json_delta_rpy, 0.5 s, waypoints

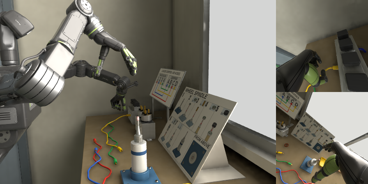R 431 -263 368, 0 0 -100, 100 0 0, 96, tips 15 -12 123, 21 106 124, 4 106 125, -13 107 122, -28 104 102. L 525 391 74, 12 2 -99, 42 -91 4, 13, tips 18 -27 107, 17 -67 108, 6 -44 74, -10 -41 66, -21 -40 59. Base. Camera 352 -1050 418, 19 97 -15, 98 -20 -3

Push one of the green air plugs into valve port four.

{"right": {"position": {"x": -0.1, "y": 0.1, "z": 0.1}}, "left": {"position": {"x": -55.0, "y": -10.9, "z": -8.4}, "rotation": {"roll": 3.2, "pitch": -1.8, "yaw": 32.7}, "grip": 0.14, "thumb": {"thumb_x": -0.6, "thumb_y": 0.5, "thumb_z": 0.2}, "index": {"index_x": -0.1, "index_y": -0.2, "index_z": 0.0}, "middle": {"middle_x": 0.0, "middle_y": -0.1, "middle_z": -0.2}, "ring": {"ring_x": 0.0, "ring_y": 0.0, "ring_z": -0.4}, "little": {"little_x": -0.1, "little_y": 0.0, "little_z": -0.6}}, "base": {"forward": 0.2, "left": 0.0, "turn_left": 0.0}}
